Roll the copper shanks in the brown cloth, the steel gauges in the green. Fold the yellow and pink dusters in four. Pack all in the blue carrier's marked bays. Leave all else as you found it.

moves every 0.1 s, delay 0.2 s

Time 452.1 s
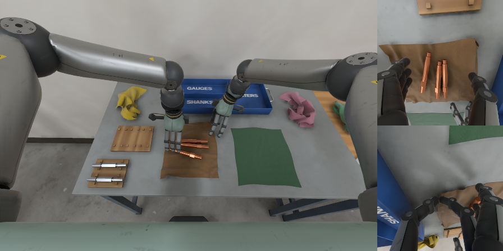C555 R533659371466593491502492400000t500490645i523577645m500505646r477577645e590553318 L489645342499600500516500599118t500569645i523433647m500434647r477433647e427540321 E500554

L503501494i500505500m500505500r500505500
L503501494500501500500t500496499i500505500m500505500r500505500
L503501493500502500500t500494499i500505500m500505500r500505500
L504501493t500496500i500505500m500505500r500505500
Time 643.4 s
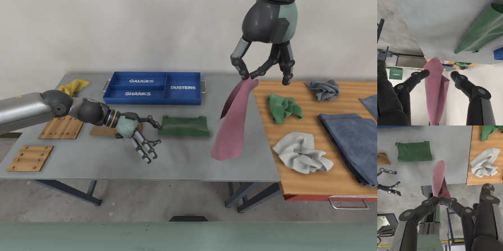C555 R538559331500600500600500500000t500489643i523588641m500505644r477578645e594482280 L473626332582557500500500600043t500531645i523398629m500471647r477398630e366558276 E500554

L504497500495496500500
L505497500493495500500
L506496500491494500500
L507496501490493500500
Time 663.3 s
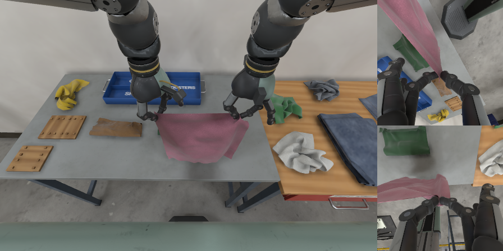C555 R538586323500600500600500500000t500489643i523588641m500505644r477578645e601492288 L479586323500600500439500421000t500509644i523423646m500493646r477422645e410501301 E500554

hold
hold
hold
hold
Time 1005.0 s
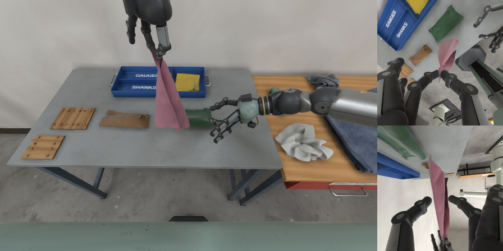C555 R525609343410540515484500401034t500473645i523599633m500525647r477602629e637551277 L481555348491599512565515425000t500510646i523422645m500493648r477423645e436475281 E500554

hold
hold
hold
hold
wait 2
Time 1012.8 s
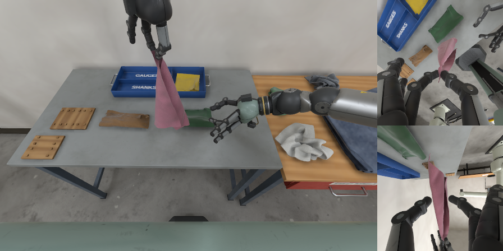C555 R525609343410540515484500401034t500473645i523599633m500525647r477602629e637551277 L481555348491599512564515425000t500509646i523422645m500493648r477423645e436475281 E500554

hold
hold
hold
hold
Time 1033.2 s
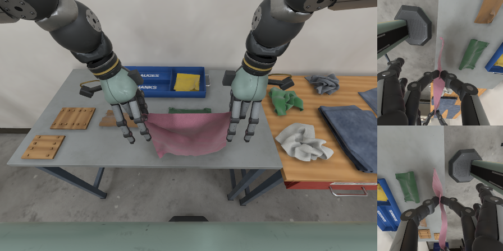C555 R533586322491600500501500400000t500490644i523578645m500506645r477578645e606501292 L470586321526597501499499600000t500509645i523422645m500493648r477423645e384512289 E500554

R501508473 L501508473
R501510477 L500510477
R500514485 L500514485
R500519492 L500518492e499506503
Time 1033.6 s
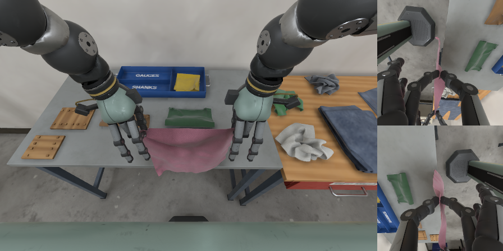C555 R533589311492600500501500400000t500490644i523578645m500506645r477578645e609501290 L470590310525597500499500600000t500509645i523422645m500493648r477423645e382513287 E500554

R500522497 L500522496e501507505
R500524498 L500524498
R500523501 L500523502
R500521506 L500521506
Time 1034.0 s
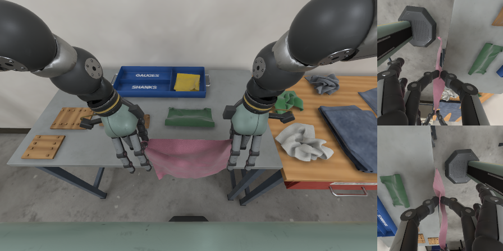C555 R533598308492600500501500400000t500490644i523578645m500506645r477578645e609504293 L470598307526597500499500600000t500509645i523422645m500493648r477423645e381516288 E500554

R500519512e496510511 L500520512
R501518516e496509510 L500519516
R500516519e496509510 L500516519
R500514519e497509509 L500514519
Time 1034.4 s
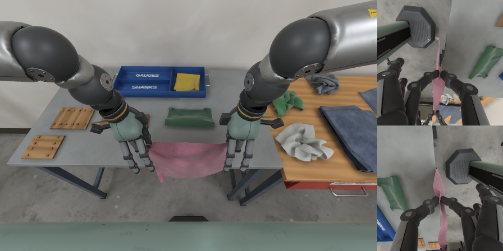C555 R533607312492600499501500400000t500490644i523578645m500506645r477578645e608510298 L470608312526597500499501600000t500509645i523422645m500493648r477423645e382521292 E500554

R500512519e495509509 L500512518
R500511519500500501500e494509508 L500510519
R500509520 L499510520500500500500
R500508521499500500500 L500509522499500500500
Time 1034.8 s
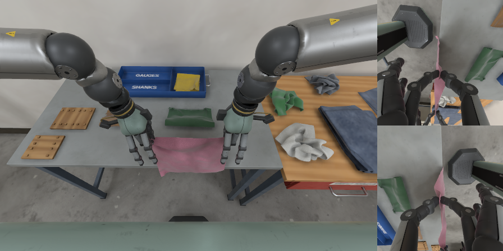C555 R533614321491600499501499400000t500490644i523578645m500506645r477578645e606514302 L470614320526597499499501600000t500509645i523422645m500493648r477423645e384525296 E500554

R500508522 L500508523
R500508523 L500508523500500500500
R499508522499500500500 L500508522499500500500
R499507522 L500507522e512501510
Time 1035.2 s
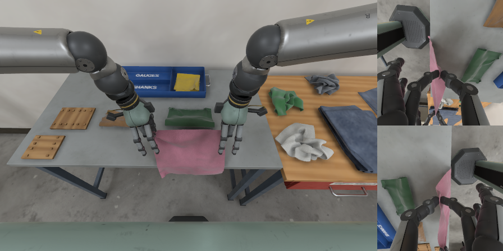C555 R533618330491600498501498400000t500490644i523578645m500506645r477578645e603517305 L470618330526597498500502600000t500509645i523422645m500493648r477423645e387527300 E500554

R500507522499499500500 L500507522499500500500
R500507521 L500507521
R500508521499500500500 L500508521499501500500
R500507522499500500500 L500508522
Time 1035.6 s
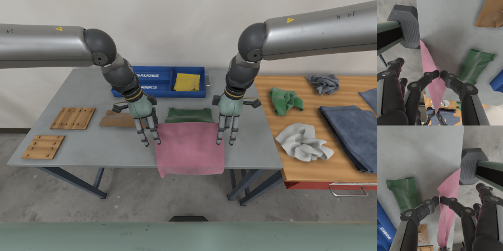C555 R533621341491600495502495400000t500490644i523578645m500506645r477578645e599520308 L470622340526597496500505600000t500509645i523422645m500493648r477423645e392528304 E500554

R499507523499500500500e484504509 L500507522499500500500
R499507522 L500507522
R500506523500500500500 L500507523
R500507524 L499507524
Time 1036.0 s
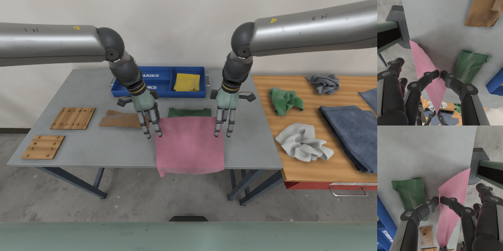C555 R533625351491599493501493400000t500490644i523578645m500506645r477578645e593522312 L470626350526596493501507600000t500509645i523422645m500493648r477423645e397531308 E500554

R500506522 L500506522
R500505519 L500504519
R500502511 L500502511
hold
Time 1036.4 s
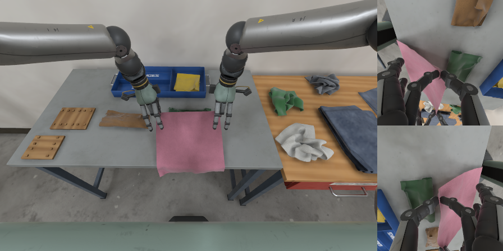C555 R533628361491599493502493400000t500490644i523578645m500506645r477578645e587525315 L470629361526596493501507600000t500509645i523422645m500493648r477423645e404533312 E500554

hold
hold
hold
hold
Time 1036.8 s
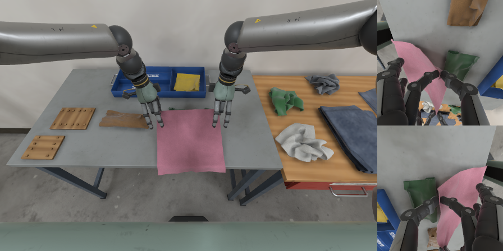C555 R533629363491599493501493400000t500490644i523578645m500506645r477578645e585526316 L470629363526596494501506600000t500509645i523422645m500493648r477423645e406533313 E500554

hold
hold
hold
hold
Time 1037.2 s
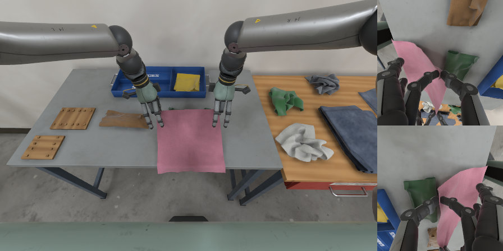C555 R533629363491599493501493400000t500490644i523578645m500506645r477578645e585526316 L470629363526596494501506600000t500509645i523422645m500493648r477423645e406533313 E500554

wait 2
R500501502 L500501502
R500503505 L500503506
R500506510 L500506510
R500508514 L500508514
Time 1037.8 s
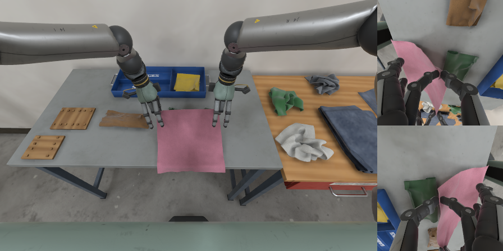C555 R533629364491599493501493400000t500490644i523578645m500506645r477578645e584526316 L470630364526596494501506600000t500509645i523422645m500493648r477423645e406534313 E500554

R500510515 L500509516
R500510516 L500510516500500500500
R501510515 L500510514
R500510512 L501510513
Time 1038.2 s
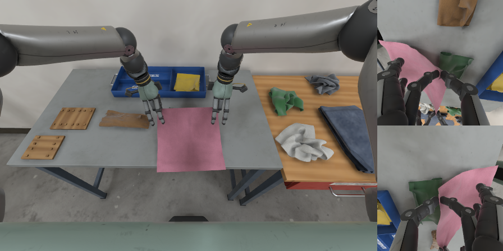C555 R533633371491599493502493400000t500490644i523578645m500506645r477578645e580530318 L470634370526596493501507600000t500509645i523422645m500493648r477423645e411536316 E500554

R500510511e488517505 L500510511
R500510510 L500510510501500500500
R500511510 L500511510
R499512509501500500500 L500512509501500500500
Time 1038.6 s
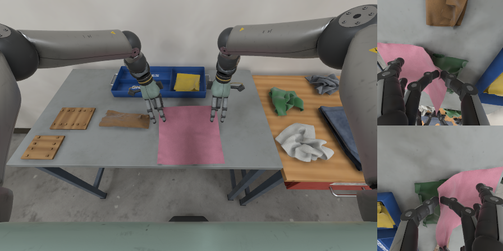C555 R533638377491599493501493400000t500490644i523578645m500506645r477578645e574535320 L470639377526596493501507600000t500509645i523422645m500493648r477423645e417540318 E500554

R500513508502500500500 L500512508
R500513507 L500513507502500500500
R500514508502501500500 L500515507
R500516507e487523502 L500516507
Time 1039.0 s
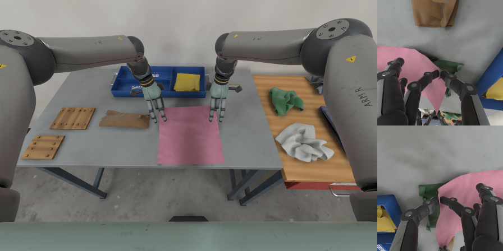C555 R533644381491599494502494400000t500490644i523578645m500506645r477578645e570540322 L470644381526596494501506600000t500509645i523422645m500493648r477423645e422544320 E500554

R500515505501500500500e489522503 L500514505502499500500
R501512503501500501500e491516501 L500511503e510508502
Re495508501 L500506500e509503502
R500499498501500500500 Le507501502
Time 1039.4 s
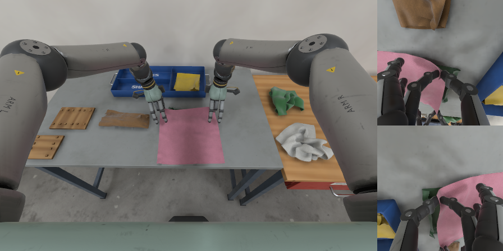C555 R533650385491600496501496400000t500490644i523578645m500506645r477578645e566546322 L469651384526596496500504600000t500509645i523422645m500493648r477423645e425548321 E500554

hold
hold
hold
hold
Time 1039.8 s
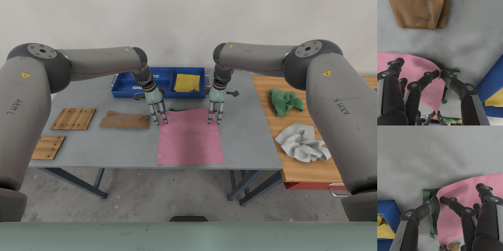C555 R532653385491600496501496400000t500490644i523578645m500506645r477578645e566550323 L470653385526596497500503600000t500509645i523422645m500493648r477423645e426550321 E500554

hold
Rt500511495i500504498m500485492r500503499 Lt500486493i500496498m500523487r500496499
R501499499t500505498i500513493m500493497r500514493 Lt500494497i500487493m500511494r500489494
Rt500499501i500518489m500502501r500517490 L500499499t500501499i500481489m500500498r500482490
Rt500498501i500517489m500504502r500519487 Lt500503499i500483489m500497498r500483489
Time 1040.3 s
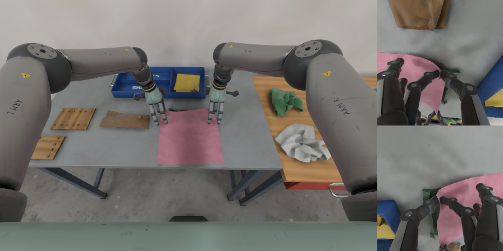C555 R532653385491600496501496400000t500490644i523578645m500506645r477579644e566550323 L470654385526596497500503600000t500509645i523421645m500493648r477421644e426551321 E500554

Rt500498501i500512491r500512491 Lt500503500i500487490m500497498r500487491
Ri500508494r500508493 Lt500503500r500491493
Rt500499500i500505496m500501500 Lt500501500m500499500
Lt500502500m500498500
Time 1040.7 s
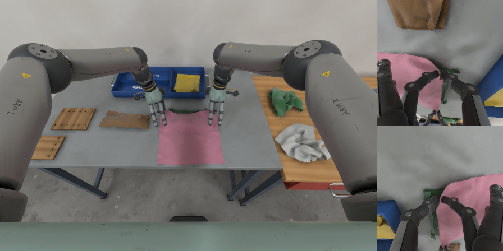C555 R533653385491600496501496400003t500489645i523598633m500510647r477599632e565550323 L470654385526596497500503600002t500511645i523402633m500491646r477403634e426551321 E500554

R500499498t500498500m500502500r500501499 Lt500502500m500498501
R500499499t500499500m500501500 L500499499
R500500500t500496500m500503500 L500499500t500503500m500497500
Rt500499500m500500499 L500499500t500501500m500499500
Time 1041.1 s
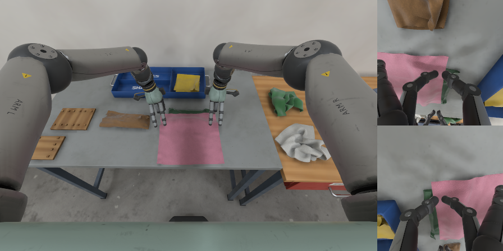C555 R533653385491600496501496400005t500488645i523602629m500511647r477602629e565550323 L470654385526596497500503600007t500513645i523398629m500489646r477398630e426551321 E500554

R501500499t500497500m500503500 L500499500t500504500m500496500
R501499500t500499500m500501500 L500500500t500501500m500499500
Rt500496500m500504500 Lt500504500m500496500
R501499499t500499500m500501500 L500499499t500501500m500499500
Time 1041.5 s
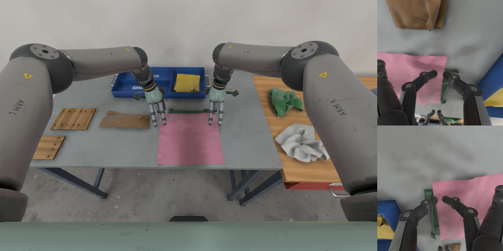C555 R533653386491600496501496400009t500486645i523602629m500512646r477603629e564550323 L470654386526596497500503600011t500515645i523398629m500486647r477398630e427551321 E500554

Rt500497500m500504500 L500498499500500501500t500504500m500496500
R501497498500500499500t500499500m500501500 L500496499500500502500t500501500m500499500
R502488497501500498500t500496500m500504500 L500487497501500506500t500504500m500496500
R503476495502500497500t500493500m500506500 L499475495502500511500t500507500m500494500
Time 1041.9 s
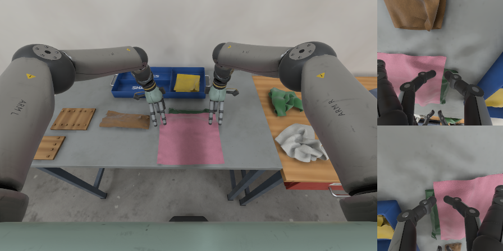C555 R533653387491600496501496400014t500483645i523602629m500515646r477603629e564551323 L470654386526597497500504600017t500518645i523398629m500484647r477398630e428551322 E500554

R503477494502500497500t500492500m500508500 L500475495501500509500m500494500
L500489496500500504500
Rm500503500
hold
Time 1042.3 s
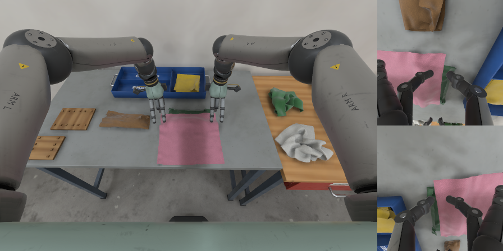C555 R533646386495600499501499400025t500478645i523602629m500521646r477602629e566545322 L469646385515599498500502600028t500523645i523398629m500478647r477398630e430544322 E500554

hold
hold
R501498497
R501497497 L501497497
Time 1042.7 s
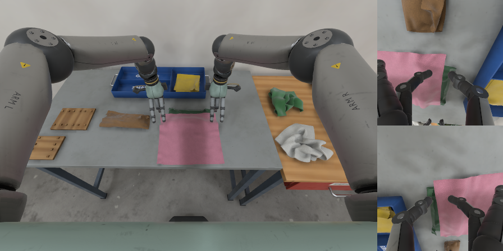C555 R533646386495600498501498400032t500474645i523602629m500524647r477602629e566544322 L469646385514599498500502600032t500526645i523398629m500476647r477398630e431544322 E500554

hold
hold
hold
hold
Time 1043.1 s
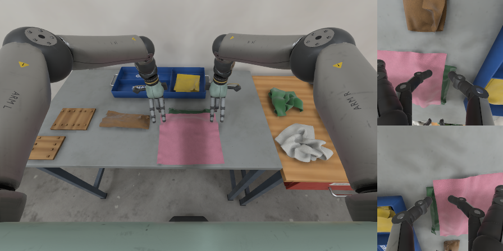C555 R533645386495600498501499400032t500474645i523602629m500524647r477602629e566544322 L469645385514599498500502600032t500526645i523398629m500476647r477398630e430543322 E500554

R502499486501500499500t500498500m500502500 L500499486501500504500t500502500m500498500
R503499472501500498500t500499500 L500498473502500507500
R503497460502500497500t500496500m500505500 L500497461502499509500t500504500m500495500
R503498454502500497500t500499500m500501500 L500498455502499509500t500501500m500499500
R503504454502500498500t500496500m500504500 L500505454t500504500m500496500
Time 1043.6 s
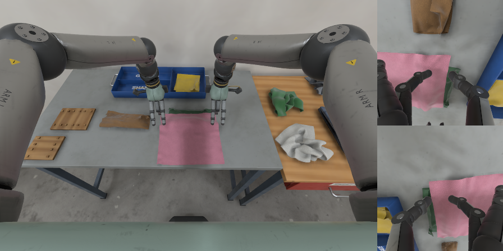C555 R534646380497600499501499400034t500473645i523602629m500525647r477602629e573542321 L469646379508600499500501600034t500527645i523398629m500475647r477398630e427541320 E500554

R502511458t500499500m500501500 L499511458500500502500t500502500m500499500e485500496
R501516466t500496500m500504500 L499516465t500504500m500496500
R501517472e508507498 L499517472
R501510484 L500511484
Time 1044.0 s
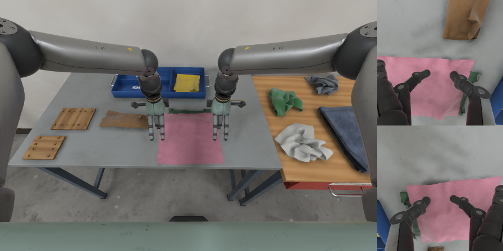C555 R535647362500600503501503400040t500470645i523602629m500528647r477602629e585540319 L468648362500600502499498600040t500530645i523398629m500472647r477398630e419538319 E500554

R501503494 L500503494m500499500
hold
hold
hold
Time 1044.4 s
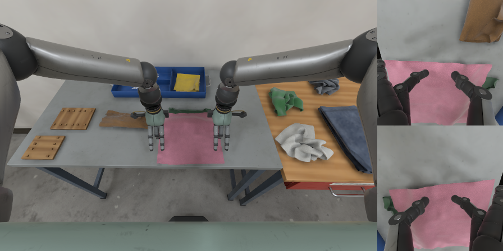C555 R535652354500600502501502400045t500468645i523602629m500531647r477602629e588541318 L468652354500600502499498600045t500532645i523398629m500469647r477398630e416540318 E500554

hold
hold
R499499500 L499500500
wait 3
R502506499 L502505498
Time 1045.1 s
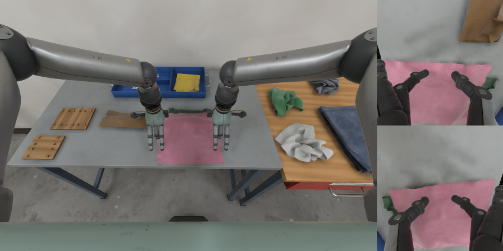C555 R535652354500600502501502400046t500468645i523602629m500531647r477602629e588541318 L468652354500600501499499600046t500532645i523398629m500469647r477398630e416540318 E500554

R503513500 L504512498501500500500
R504516501500501500500 L504515498
R504515500 L503514499
R502508499500500500500 L502508498
